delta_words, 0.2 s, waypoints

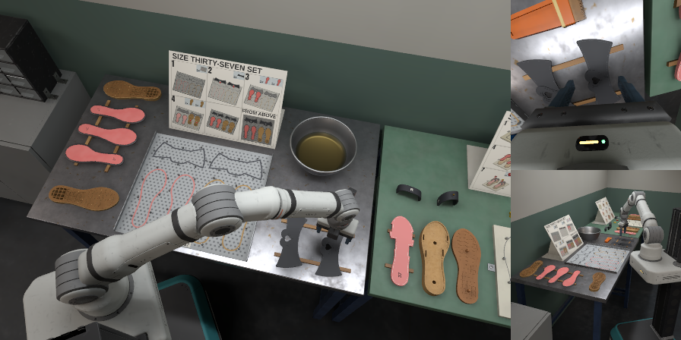R 245 1180 414, 6 100 -1, 91 -6 -41, 83. Base. Camera 2105, 0 88 48, 100 0 0

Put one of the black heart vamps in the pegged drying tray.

R left 1 down 17 near 13 ccw 8 tipleft 3 B500500500
